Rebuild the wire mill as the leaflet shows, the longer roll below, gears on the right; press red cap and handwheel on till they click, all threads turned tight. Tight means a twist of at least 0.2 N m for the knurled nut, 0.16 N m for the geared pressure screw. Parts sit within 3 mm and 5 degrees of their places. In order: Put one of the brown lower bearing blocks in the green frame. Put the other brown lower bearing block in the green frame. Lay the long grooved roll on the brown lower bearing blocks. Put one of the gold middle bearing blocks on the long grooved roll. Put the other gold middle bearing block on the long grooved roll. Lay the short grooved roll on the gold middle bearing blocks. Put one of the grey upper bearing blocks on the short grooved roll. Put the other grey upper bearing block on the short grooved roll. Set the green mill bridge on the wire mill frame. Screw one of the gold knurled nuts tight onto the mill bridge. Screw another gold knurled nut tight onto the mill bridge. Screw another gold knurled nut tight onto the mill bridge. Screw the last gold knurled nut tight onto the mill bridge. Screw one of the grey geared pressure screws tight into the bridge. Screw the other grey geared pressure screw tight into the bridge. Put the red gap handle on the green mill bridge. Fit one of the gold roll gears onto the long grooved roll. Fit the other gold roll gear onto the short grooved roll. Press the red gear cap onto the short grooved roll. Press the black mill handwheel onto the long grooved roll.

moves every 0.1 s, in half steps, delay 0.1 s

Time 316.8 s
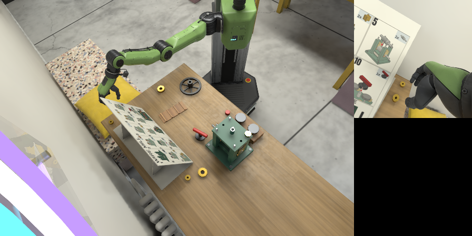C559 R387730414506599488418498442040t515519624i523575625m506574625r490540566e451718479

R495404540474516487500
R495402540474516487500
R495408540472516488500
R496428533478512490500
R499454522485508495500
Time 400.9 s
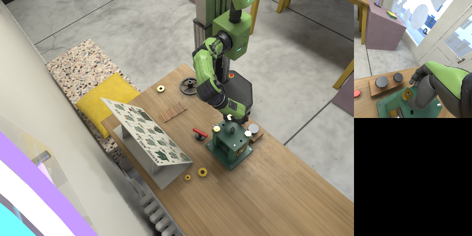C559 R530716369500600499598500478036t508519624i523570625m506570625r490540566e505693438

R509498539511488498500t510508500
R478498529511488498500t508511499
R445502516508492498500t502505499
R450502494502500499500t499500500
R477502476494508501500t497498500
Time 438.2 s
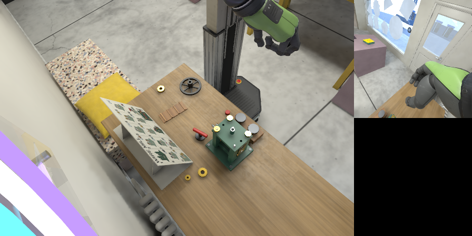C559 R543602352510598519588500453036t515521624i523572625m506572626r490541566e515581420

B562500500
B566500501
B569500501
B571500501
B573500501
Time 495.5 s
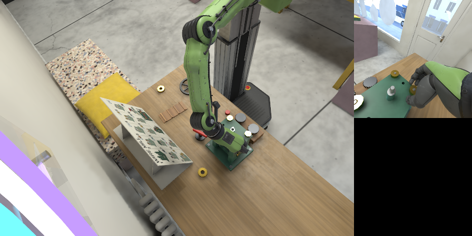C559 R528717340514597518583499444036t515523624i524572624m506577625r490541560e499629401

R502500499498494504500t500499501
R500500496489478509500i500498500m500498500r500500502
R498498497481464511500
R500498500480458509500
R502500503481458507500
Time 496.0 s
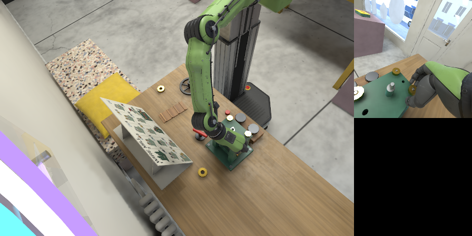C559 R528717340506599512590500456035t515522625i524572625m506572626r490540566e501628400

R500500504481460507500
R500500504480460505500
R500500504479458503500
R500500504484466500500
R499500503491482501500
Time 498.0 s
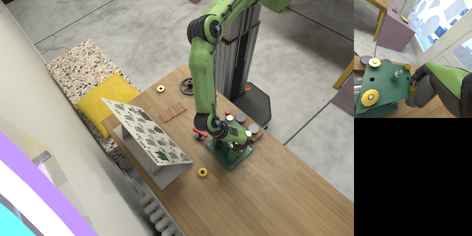C559 R528717340500600491600500501036t515521625i524572626m506572626r490540566e503627398

Rt500506500i500492500m500495500
Rt500505500i500492499m500494500
Rt500505500i500492499m500497500
Rt500505499i500493499m500500499
Rt500505500i500499500
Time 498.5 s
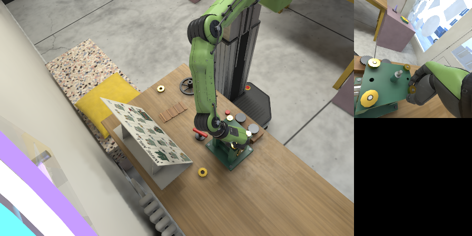C559 R528717340500600491600500501020t515529625i524562626m506566626r490540566e503627398

Rt500510497i499495498m500493498
Rt502521493i498489496m500487496r500500497
Rt503530487i497483493m499482493
R497502499501502502500r500500497
R499500498504510500500r500500497
R499500498507518500500m500482493
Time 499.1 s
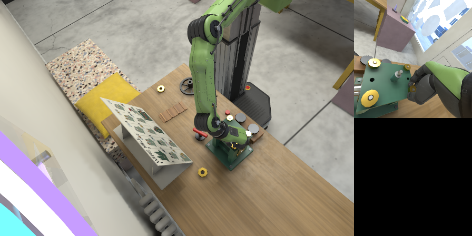C559 R528717340500600491600500500015t515533624i525560625m505566625r490540562e503627398

R498500497509522499500r500500497
R500500496511522498500
R500500496512522497500t505528488i496484494r500501497
R500500496512524497500
R500500496511524498500
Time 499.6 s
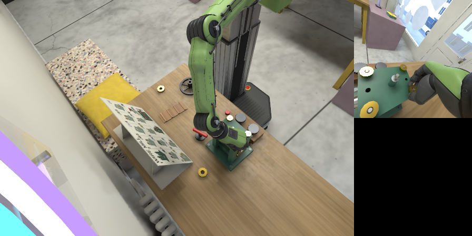C559 R528717340501600501598500481015t512533624i525560625m505566626r490541558e503627399

R500500496511524498500t508528488r500501499
R500500496511524498500
R497502495510524497500
R497502495510524497500t512529487r500501499
R497502495510524497500
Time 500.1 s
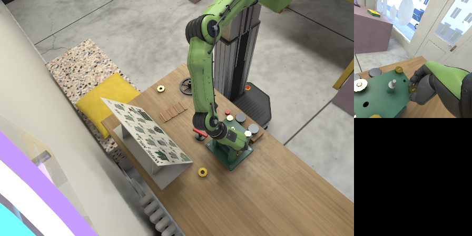C559 R528717340505599510592500461014t509533624i525558625m506566625r490542557e502628399

R497502495508516498500
hold
Rt504526489
hold
R498502497500500500500
Rt502526489i497488495m500482493
R498502497
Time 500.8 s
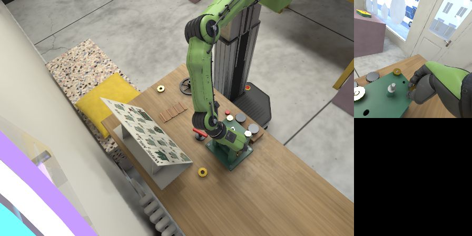C559 R528717340508599514589500454011t519535623i524556624m505565625r490543556e501628400

hold
Rt501524490i497490496m500485494
Rt500511496i499496498m500493498
Rt500499500i500501500m499500500
Rt500498500i500502500m500501500
Rt500497500i500503500m500503500
Rt500497500i500503500m500504500
Rt499490500i501512500m500509500r500499503
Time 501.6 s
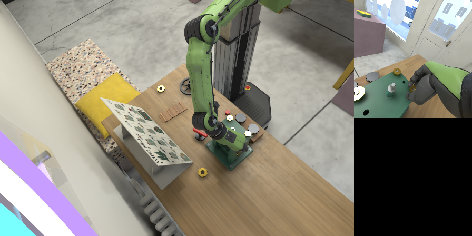C559 R528717340508599514589500454017t518532624i525559625m506568625r490543556e501628400

Rt498491500i500514500m500510500r500498506
Rt498493501i499513500m501504501r500497506
Ri499504500m501497500r500499506
Rt499499500i499499500r500500504
Rt499499500m500496500
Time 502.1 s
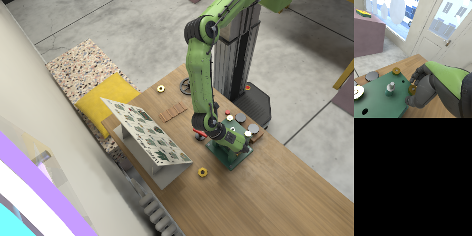C559 R528717340508599514589500453038t516522624i524575625m506576626r490540563e501628400

Rt499500500r500500502
hold
hold
R500500500493488504500
R500500500487472505500
R501500502483464507500
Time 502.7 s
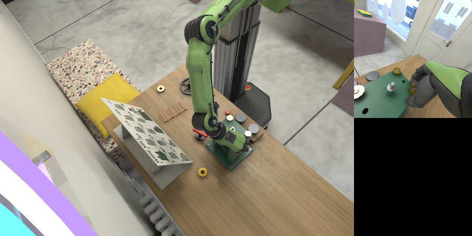C559 R528717340506599512590500457035t515522624i524572625m506572625r490540566e501628400

R501498502482464506500
R501498502484468505500
R499500503488472503500
R499500503491482501500
hold
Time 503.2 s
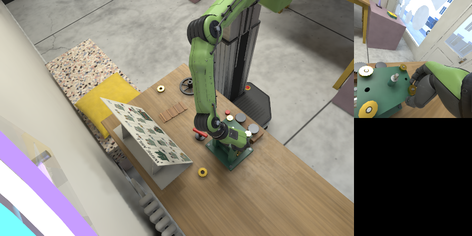C559 R528717340500600499599500486035t515522624i524572625m506572625r490540566e503627398

R501500502500500500500
hold
Rt500504500i500497501m500495500
Rt500505500
Ri500495500m500494500
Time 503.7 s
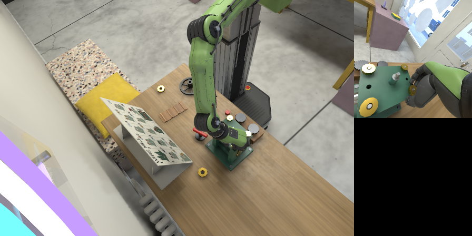C559 R528717340500600497599500488032t515524624i524571626m506569626r490540566e503627398

R500500500t500504500i500493500m500494500
Rt500504500i500499500m500500499
Rt500504500i500501500m500500499
Rt500504500
Rt500500499i500498500m500499500
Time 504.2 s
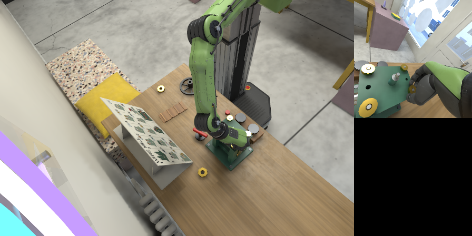C559 R528717340500600497599500488023t515530625i524567626m506568625r490540566e503627398

R500500500t501510497i499492498m500493498r500500498
Rt502519493i499488496m499488495r500500497
R500500500500502500500t502525490i498487495m499486494r500500497
R500500500504508500500t502521492i499491497m499489495r500500497
R500498500508516498500t502518494i499493499m500490497r500500497
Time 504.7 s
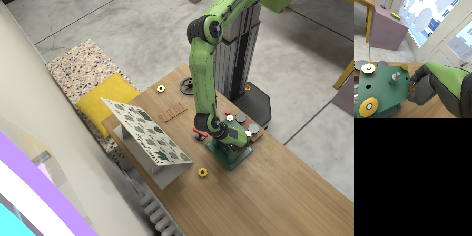C559 R528717340500600498599500487017t515533623i524563624m506566625r490540563e503627398

R501498497509520499500t503521493i498491498m500488496r500500497
R501498497509520499500t504524491i498489497m500487495r500500497
R501500497508520498500t505527489i498488496m500485494r500501497
R501500497510520497500
R501500497510520497500r500501498
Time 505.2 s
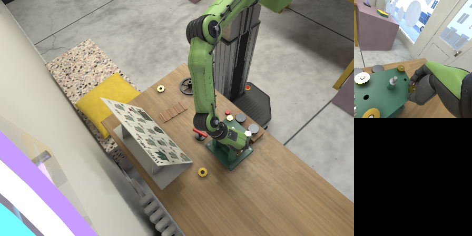C559 R528717340502600506595500470016t513533623i524562625m506566625r490541558e503627399

R501500497510520497500r500501498
R498500497510520497500
R498500497508520498500t506529488i497488496m499483494r499501499
R498500497505512497500
hold
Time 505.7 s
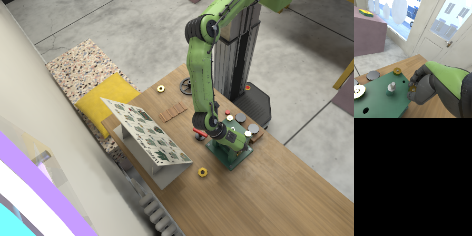C559 R528717340507599513589500454014t516534623i524560625m507566625r490542556e501628400

R497502495500502500500
hold
hold
R501502497500500500500
hold
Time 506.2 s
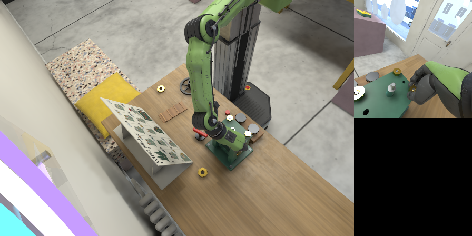C559 R528717340508599513589499454014t516534624i524560625m507566625r489543556e501629400

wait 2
Rt503524490i498491496m499485494r500501500
R498502497t501510497i499497499m500494498
Rt500499500i500501500m500501500r500499500
Rt500498500i500502500m500502500r500499500
Rt500498500i500503500m500503500
Rt500497500i500503500m500504500
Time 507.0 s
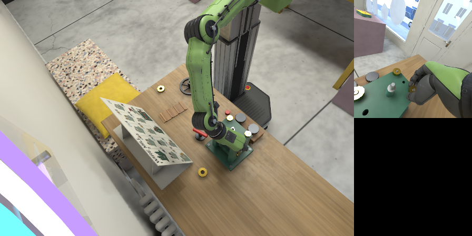C559 R528717340508599513589499454018t516531624i524562625m507567625r489542556e501629400

Rt499491500i500509500m500508500r500499504
Rt499489500i499510500m500506500r501498506
Rt498489500i499506500m500501500r501498506
Rt499493500m500497500r500499506
R501500502t499500500r500500504
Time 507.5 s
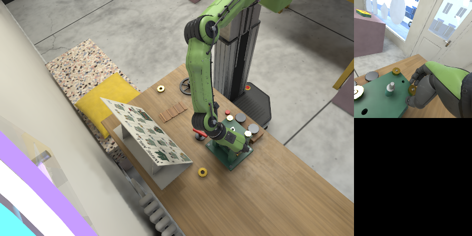C559 R528717340508599513589499454038t515521624i524573625m507575625r490540561e501628400

Rt500503500
Rr500500501
Rt500503500r500500501
hold
Rt500502501
hold
Rt500498500i500503500m500504500
R500488500502494499500t500488500i500512500m500512500
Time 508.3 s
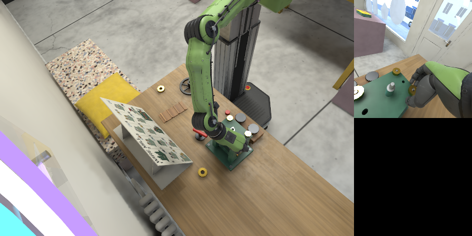C559 R528717340508599513589499454035t515522625i523572625m507572625r490540566e501628400

R501470497501486497500t500480499i500516500m499517500
R502468483495480507500t500485500
R503480466488478523500t500493500
R510506453481478534500
R518530451474480538500
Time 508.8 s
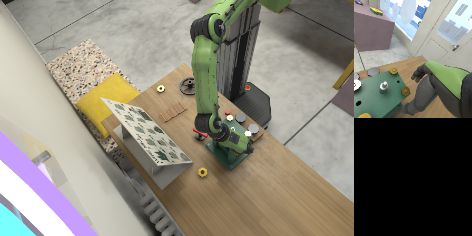C559 R528712335496600509594507467070t515504625i523588625m506589625r490540566e506625397

R521542460472474535500
R523540473473466529500
R524532486474460522500
R525526495472456516500
R524518502472456512500
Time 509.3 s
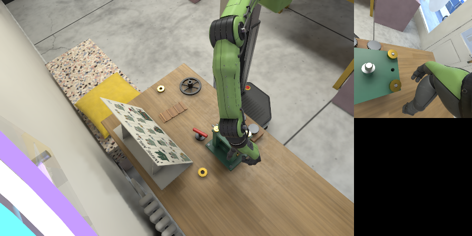C559 R533721326471593479596528491070t515504625i523588625m506589625r490540566e520623390

R524510505472456507500
R522502506469460502500
R520494507465466499500
R521486504460474495500
R521478504457482493500
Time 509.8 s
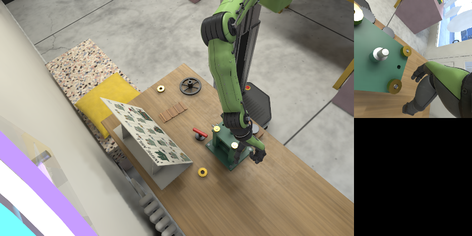C559 R539722325481580443593534516070t515504625i523588625m506589625r490540566e514622393

R522470501455494489500
R522466499454508488500
R522466499459520485500
R520466502466528481500
R519468505474536478500
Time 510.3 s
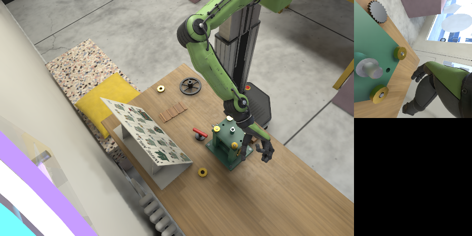C559 R545713324484554417596527499070t515504625i523588625m506589625r490540566e494632405

R517472509480540477500
R516478512486542476500
R516484516492544474500
R518488522497544471500
R520492526501544469500
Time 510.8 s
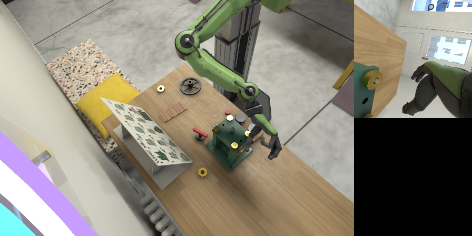C559 R549706329461550423590501456070t515504625i523588625m506589625r490540566e488661418

R522496529505544469500
R522498534509542467500
R524502537511540468500
R525504539513540467500
R528506544516540468500
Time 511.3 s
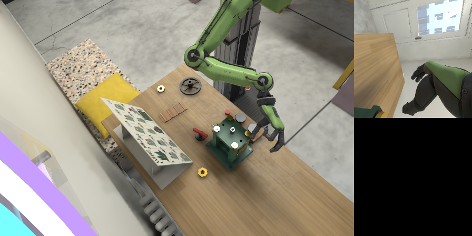C559 R554707338453567443567485427070t515504625i523588625m506589625r490540566e496679422

R529508546516538468500
R529512550518538467500
R529514550519538468500
R530514552519538468500
R531516554519538468500
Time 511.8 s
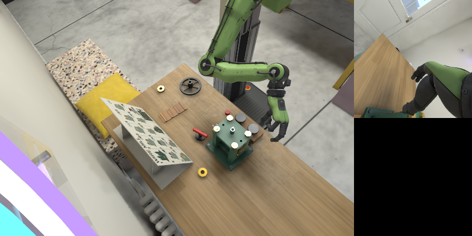C559 R562711352462588471531483407070t515504625i523588625m506589625r490540566e511695424

R528520553520538470500
R526522552521540472500
R517526550519542473500
R510532545515544475500
R496544537510546478500
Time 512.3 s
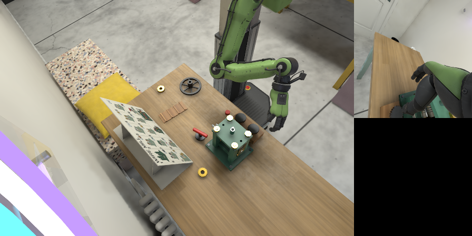C559 R569718367483599498491496400070t515504625i523588625m506589625r490540566e523704427

R479554528507548480500
R460564519501546486500
R444568507494542490500
R447558501492532493500
R460540498494520497500
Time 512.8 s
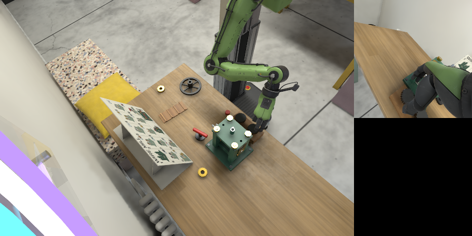C559 R561734372499600503452502412070t515504625i523588625m506589625r490540566e517705435

R477520500495510499500
hold
hold
hold
hold
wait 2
